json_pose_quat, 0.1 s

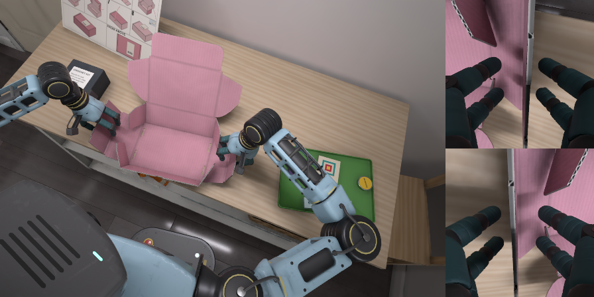R 429 -173 87, -1 24 -97, -1 97 24, 36, tips 19 -26 131, 19 26 131, -19 26 131, -19 -26 131. L 426 221 87, 0 -24 -97, 0 97 -24, 35, tips 18 26 131, 19 -26 131, -19 -25 131, -19 26 131. Base. Camera 123 -167 862, 38 3 -92, 22 -97 6
{"right": {"position": [0.429, -0.173, 0.087], "rotation": [0.003, 0.004, -0.993, -0.120], "gripper": 0.036, "thumb": [0.019, -0.026, 0.131], "index": [0.019, 0.026, 0.131], "middle": [-0.019, 0.026, 0.131], "ring": [-0.019, -0.026, 0.131]}, "left": {"position": [0.426, 0.221, 0.087], "rotation": [0.002, -0.001, -0.992, 0.123], "gripper": 0.035, "thumb": [0.018, 0.026, 0.131], "index": [0.019, -0.026, 0.131], "middle": [-0.019, -0.025, 0.131], "ring": [-0.019, 0.026, 0.131]}, "base": [0.000, 0.000, 0.000]}

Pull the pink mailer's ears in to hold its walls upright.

{"right": {"position": [0.429, -0.181, 0.120], "rotation": [0.004, 0.004, -0.993, -0.117], "index": [0.019, 0.026, 0.130]}, "left": {"position": [0.426, 0.231, 0.120], "rotation": [0.002, -0.001, -0.993, 0.120], "middle": [-0.019, -0.026, 0.131], "ring": [-0.019, 0.026, 0.132]}}
